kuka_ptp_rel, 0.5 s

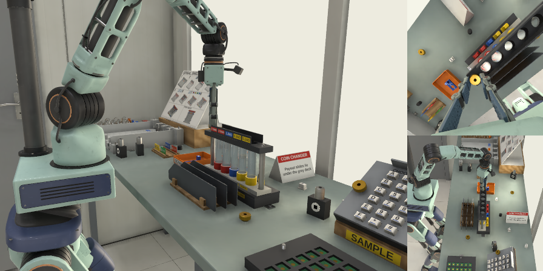R joints 48 29 73 106 -30 67 -121, 459 64 204, 0 0 -100, -41 -91 0, 28. Torso joints 355. Base. Camera -27 -887 383, 42 88 -21, 90 -43 0

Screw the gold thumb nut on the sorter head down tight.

PTP_REL {A1 -2.53, A2 -3.04, A3 -4.76, A4 -0.06, A5 3.69, A6 -1.58, A7 14.94}
GRIP(0.0)
